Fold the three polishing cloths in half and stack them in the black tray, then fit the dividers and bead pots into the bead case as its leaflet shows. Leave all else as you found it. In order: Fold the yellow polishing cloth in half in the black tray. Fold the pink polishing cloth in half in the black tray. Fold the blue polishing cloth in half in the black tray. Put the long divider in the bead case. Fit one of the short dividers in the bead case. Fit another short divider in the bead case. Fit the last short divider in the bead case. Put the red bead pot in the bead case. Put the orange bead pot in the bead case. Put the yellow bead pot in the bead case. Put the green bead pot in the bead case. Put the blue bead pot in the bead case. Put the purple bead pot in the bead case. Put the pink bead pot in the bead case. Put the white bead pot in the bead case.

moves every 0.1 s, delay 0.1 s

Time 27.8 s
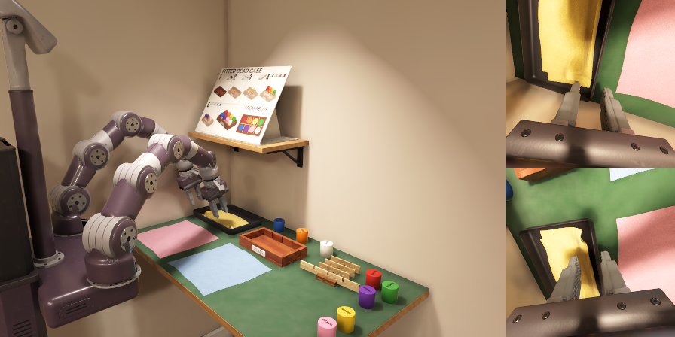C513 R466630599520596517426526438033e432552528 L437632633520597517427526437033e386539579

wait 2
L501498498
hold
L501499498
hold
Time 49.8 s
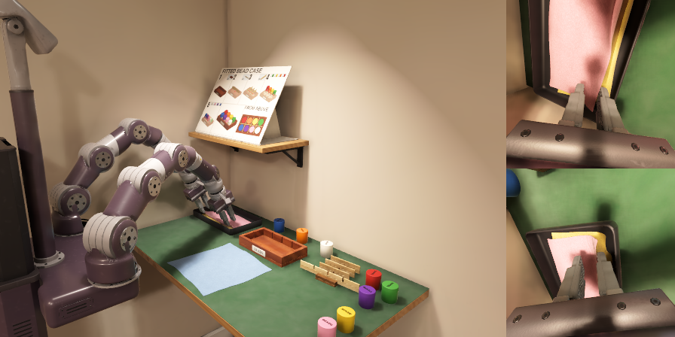C513 R475640605530592526430539440022e435559531 L445642639530592525430539440022e390545583

R490478486496500506507 L489479485496500506507
R488483481495500506500 L487483482495500506500
R487486480495500506500 L487487480495500506500
R491492486 L492492486
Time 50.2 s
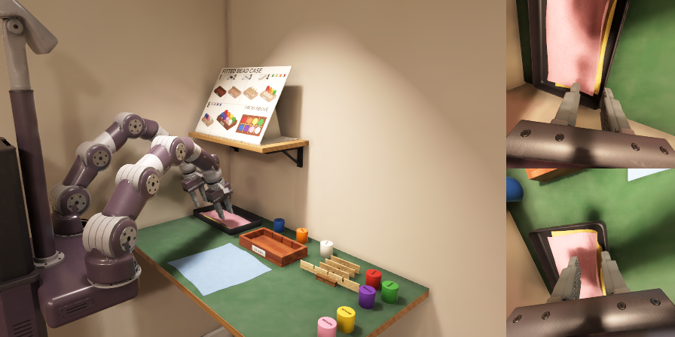C513 R471631600523595520428530438033e434552528 L441633633523595520427530438033e387540579

L497496493
hold
hold
hold
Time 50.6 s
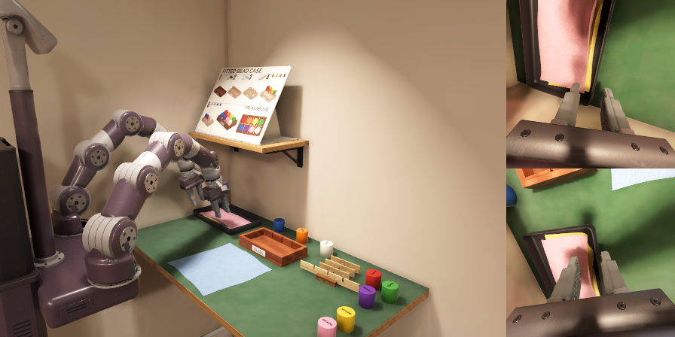C513 R469629597520596517427526437033e434550527 L439631630520596517427526438033e386538577

L499499499
R499498493499501501500 L499499494499500501500
R497499484498501502500 L498500485498501502500
R495499472497501503504 L497500473497501504504
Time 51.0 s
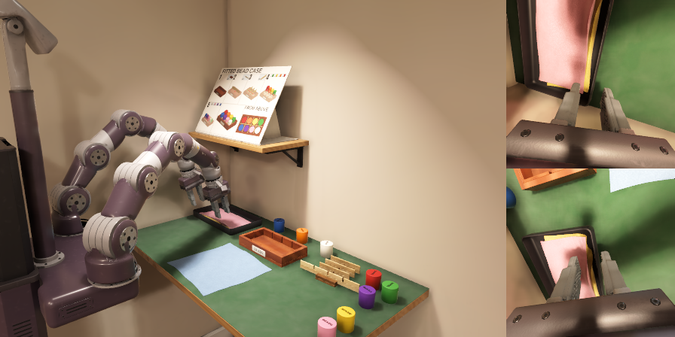C513 R468629595519597516426525438033e434550526 L439631629519597516426525437033e386538577

R494499462496502505500 L496500463497502505500
R493499455496502506503 L496499457496502505504
R493500453495502506500 L496500456495502505500
R495501454495502505500 L497501456495502505500
